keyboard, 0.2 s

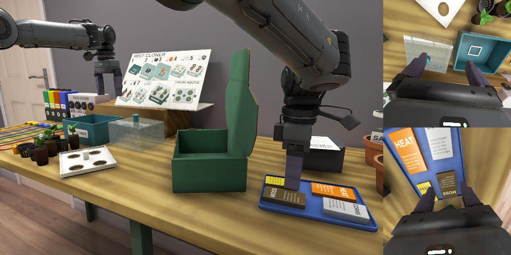R 218 227 460, -1 100 0, -45 0 -89, 63. L -321 79 900, 0 100 0, -85 0 53, 94. Base. Camera 294, 0 24 97, 100 2 0

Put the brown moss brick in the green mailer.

R> a2 f5 w1
